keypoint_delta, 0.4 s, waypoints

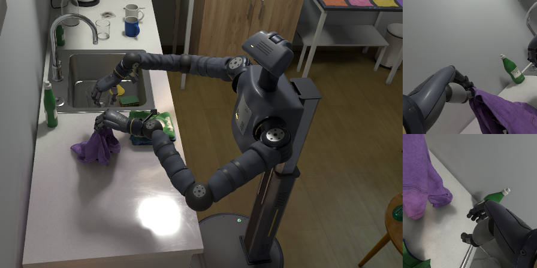R -270 1293 1598, -7 100 -3, -90 -8 -43, 41, tips 15 19 124, 21 75 125, 4 75 125, -13 75 122, -28 77 109. L -247 1190 1334, -67 72 20, 69 69 -20, 0, tips 16 -40 125, 22 -52 126, 3 -49 126, -13 -47 122, -27 -49 110. Base. Camera 1434, 7 66 74, 99 -11 0

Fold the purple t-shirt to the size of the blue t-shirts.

R500500500t500499500i500500500r500500500l500499500 L520475452488489503490487503t502473489i497515494m501508496r500500500l500500500 B500500500
